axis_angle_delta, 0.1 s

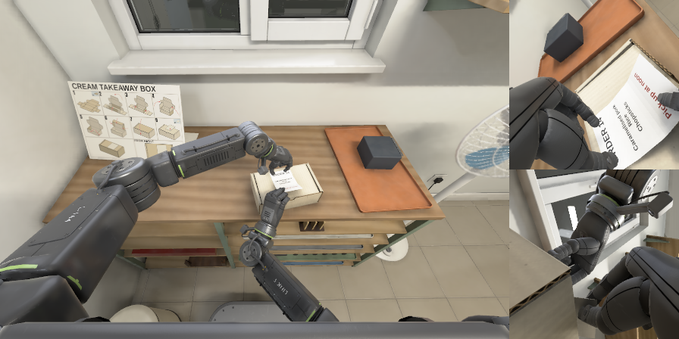R 461 -90 873, 75 -62 -23, 37 10 93, 0, tips 13 33 104, 14 43 105, 5 37 56, -8 35 49, -18 34 45. L 539 -85 875, 6 2 -100, -30 95 0, 19, tips 12 -17 105, 13 -61 105, 6 -37 63, -8 -34 55, -18 -32 50. Base. Head 0 52. Camera 129 0 1403, 62 0 -78, 0 -100 0

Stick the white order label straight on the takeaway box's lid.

right position: 0.0 0.0 0.0; thumb: 0.1 0.4 -0.1; index: 0.1 -0.5 -0.2; middle: 0.0 0.0 0.0; ring: 0.0 0.0 0.0; little: 0.0 0.0 0.0
left position: 0.0 0.0 0.0; rotation: -0.63 -0.45 0.63 0.2; thumb: 0.0 0.0 0.0; middle: 0.0 0.0 0.0; ring: 0.0 0.0 0.0; little: 0.0 0.0 0.0
base: 0.0 0.0 0.0
